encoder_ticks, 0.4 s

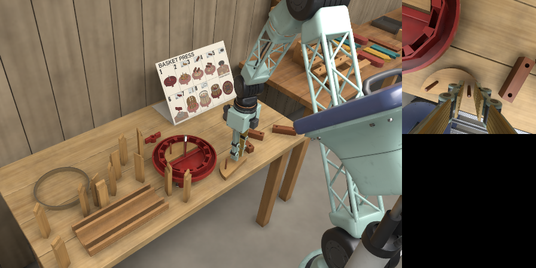R joints 19 35 121 0 25 -30, 637 -213 53, 0 0 -100, 19 -98 0, 24. Torso joints 23. Base. Camera -66 687 1096, 55 -53 -64, -66 -75 6
2267,2443,3420,2045,2331,1709,24,23,0,0,2048

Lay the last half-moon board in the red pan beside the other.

2267,2419,3413,2046,2362,1709,24,23,0,0,2048
